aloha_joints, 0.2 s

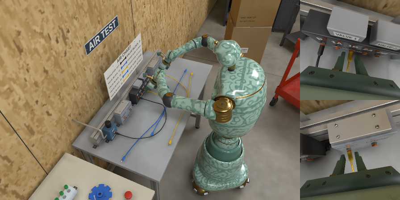R joints 93 48 -97 92 79 -72 -101, 627 -282 72, 50 -4 -86, -8 -100 0, 29. L joints 89 -2 -94 61 76 -80 -90, 644 -51 72, 54 -5 -84, -8 -100 0, 29. Torso joints 307. Base. Camera 75 1181 1358, 28 -63 -72, -93 -35 -6
[1.561, -0.034, -1.635, 1.069, 1.333, -1.395, -1.568, 0.27, 1.615, 0.833, -1.692, 1.610, 1.382, -1.250, -1.766, 0.27, 0.307, 0.000, 0.000, 0.000]

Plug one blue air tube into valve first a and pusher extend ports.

[1.594, 0.017, -1.624, 1.173, 1.366, -1.459, -1.508, 0.27, 1.649, 0.867, -1.685, 1.670, 1.418, -1.299, -1.745, 0.27, 0.307, 0.000, 0.000, 0.000]
